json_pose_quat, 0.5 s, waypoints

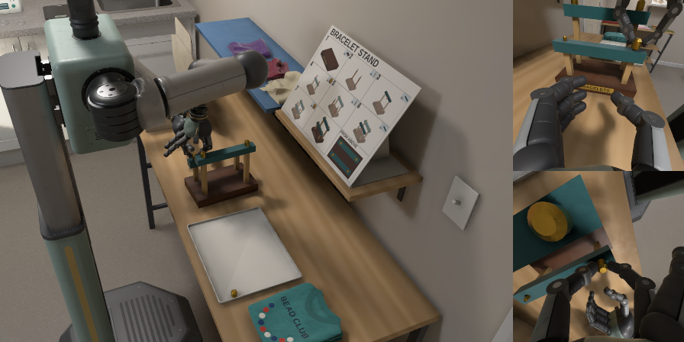R 342 100 151, -8 4 -100, -95 31 9, 12, tips 0 -10 144, 23 102 130, 0 20 146, -23 102 130. L 386 232 90, 20 -94 -26, -98 -21 0, 36, tips 0 28 144, 23 -26 147, 0 -26 146, -23 -26 146. Base. Camera -21 -1181 1113, 33 72 -61, 92 -39 3
{"right": {"position": [0.342, 0.100, 0.151], "rotation": [0.020, 0.588, -0.808, -0.039], "gripper": 0.012, "thumb": [0.000, -0.010, 0.144], "index": [0.023, 0.102, 0.130], "middle": [0.000, 0.020, 0.146], "ring": [-0.023, 0.102, 0.130]}, "left": {"position": [0.386, 0.232, 0.090], "rotation": [0.383, 0.617, -0.499, 0.473], "gripper": 0.036, "thumb": [0.000, 0.028, 0.144], "index": [0.023, -0.026, 0.147], "middle": [0.000, -0.026, 0.146], "ring": [-0.023, -0.026, 0.146]}, "base": [0.000, 0.000, 0.000]}

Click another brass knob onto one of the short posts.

{"right": {"position": [0.342, 0.099, 0.150], "rotation": [0.021, 0.591, -0.805, -0.039], "gripper": 0.000, "thumb": [0.000, -0.001, 0.141], "index": [0.023, 0.101, 0.130], "middle": [0.000, 0.008, 0.142], "ring": [-0.023, 0.101, 0.129]}, "left": {"thumb": [0.000, 0.029, 0.144], "index": [0.023, -0.026, 0.146]}}
